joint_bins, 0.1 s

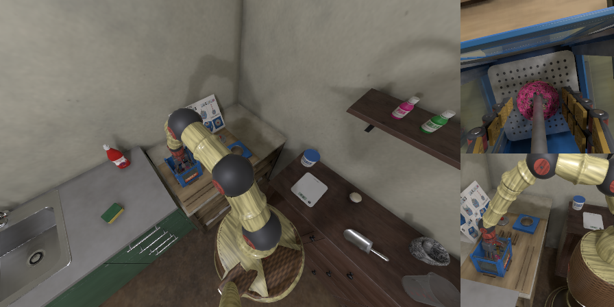R joints -1 38 34 75 0 31 12, 658 10 69, 1 0 -100, 20 98 0, 76. Torso joints 368. Base. Camera 36 143 1030, 43 -39 -81, -67 -75 0

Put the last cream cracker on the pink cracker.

128 126 128 129 128 129 128 147 128 128 128 128
